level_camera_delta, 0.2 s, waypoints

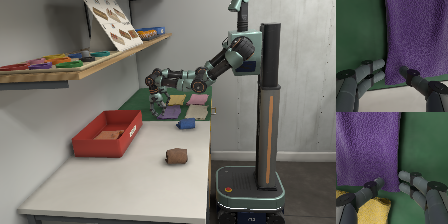R -74 599 1919, 12 99 -5, -99 12 -5, 24, tips 0 -21 146, 12 20 147, -12 20 147. L -100 600 1720, 13 99 2, 96 -12 -26, 24, tips 0 22 145, 12 -20 146, -12 -20 146. Base. Camera 630, -2 32 95, 100 7 0

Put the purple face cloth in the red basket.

R501508501500500500501t500499500i500500500m500501500 L501507500500500500499t500500500i500499500m500500500 B500500500
